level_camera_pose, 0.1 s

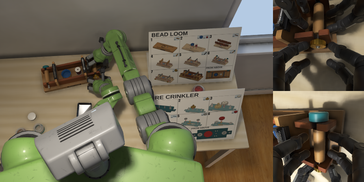R -213 1418 699, -49 87 -11, 84 50 20, 34, tips 18 -25 147, 18 25 146, -18 25 146, -18 -25 147. L -199 1433 628, -37 72 59, 93 29 22, 32, tips 18 24 146, 18 -24 146, -18 -23 146, -18 24 147. Base. Camera 1469, 0 93 37, 100 0 0
R447855425451587489584550520034t500500500i500500500m500500500r500500500 L450858407463572559593529522032t500500500i500500500m500500500r500500500 B500500500

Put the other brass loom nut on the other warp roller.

R449850425453588489585548521034m500499500 L451855404466571561594527522032r500501500
